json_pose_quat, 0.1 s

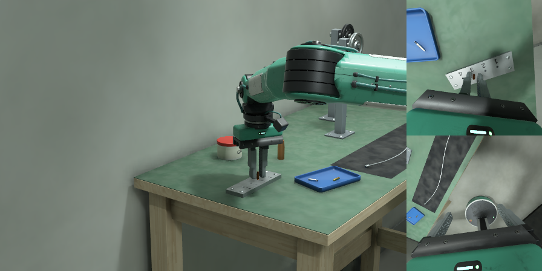R 577 25 311, 0 0 -100, 0 -100 0, 110. L 466 680 29, 0 0 -100, -24 97 0, 14. Camera -1054 969 599, 95 -10 -29, -11 -99 -1
{"right": {"position": [0.577, 0.025, 0.311], "rotation": [0.001, 1.000, 0.000, -0.001], "gripper": 0.110}, "left": {"position": [0.466, 0.680, 0.029], "rotation": [0.002, 0.122, -0.993, 0.001], "gripper": 0.014}}

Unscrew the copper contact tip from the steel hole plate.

{"right": {"position": [0.577, 0.024, 0.311], "rotation": [0.000, 1.000, 0.000, -0.001]}, "left": {"position": [0.466, 0.680, 0.028], "rotation": [0.002, -0.100, -0.995, 0.001]}}
